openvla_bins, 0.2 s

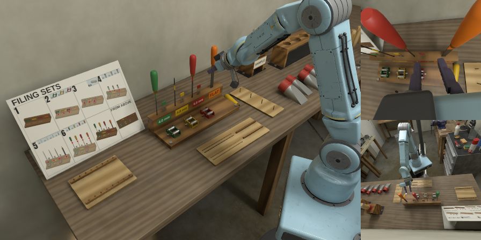R 125 -200 1191, -56 23 80, 64 -50 59, 32. Camera 819, -1 -77 -63

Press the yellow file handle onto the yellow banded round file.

143 140 153 116 148 123 112
